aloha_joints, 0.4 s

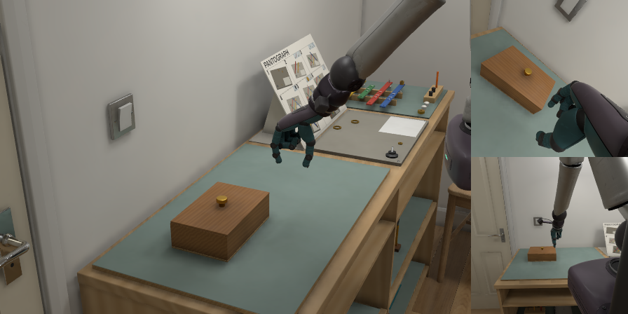R joints -57 28 -41 122 -14 4 46, 490 128 186, 0 0 -100, 99 -13 0, 31, tips 15 15 124, 15 79 126, 6 43 74, -10 40 66, -21 40 59. Torso joints 798. Base. Camera 266 1434 768, 24 -88 -40, -97 -26 -2
[-0.990, 0.491, -0.708, 2.123, -0.247, 0.067, 0.810, 0.32, 0.015, 0.015, 0.124, 0.015, 0.079, 0.126, 0.006, 0.043, 0.074, -0.010, 0.040, 0.066, -0.021, 0.040, 0.059, 0.798, 0.000, 0.000, 0.000]

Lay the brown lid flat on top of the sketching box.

[-1.010, 0.482, -0.726, 2.137, -0.245, 0.078, 0.815, 0.32, 0.015, 0.015, 0.124, 0.015, 0.079, 0.126, 0.006, 0.044, 0.073, -0.010, 0.040, 0.066, -0.021, 0.039, 0.059, 0.798, 0.000, 0.000, 0.000]
